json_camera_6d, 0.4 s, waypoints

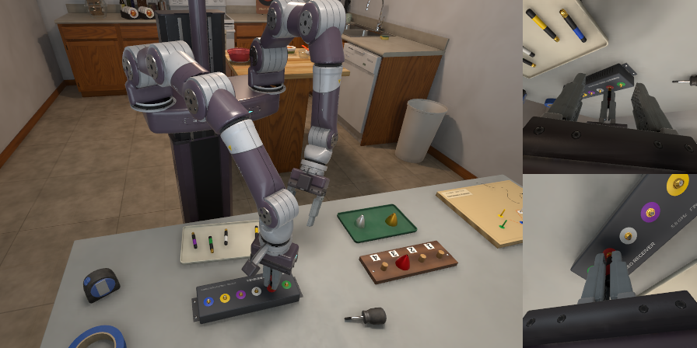R 26 252 708, -3 83 56, -91 -26 33, 9. L 99 115 804, -29 96 6, 86 28 -43, 64. Camera 672, 3 -82 -57
{"right": {"position": [0.026, 0.252, 0.708], "rotation": [-0.416, 0.501, -0.759, -0.909, -0.255, 0.330], "gripper": 0.009}, "left": {"position": [0.099, 0.115, 0.804], "rotation": [0.431, 0.070, 0.900, 0.856, 0.285, -0.432], "gripper": 0.064}}

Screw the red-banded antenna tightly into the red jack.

{"right": {"position": [0.026, 0.252, 0.708], "rotation": [-0.949, 0.159, -0.270, -0.313, -0.536, 0.784], "gripper": 0.000}, "left": {"position": [0.098, 0.115, 0.804], "rotation": [0.431, 0.070, 0.900, 0.856, 0.285, -0.432], "gripper": 0.064}}
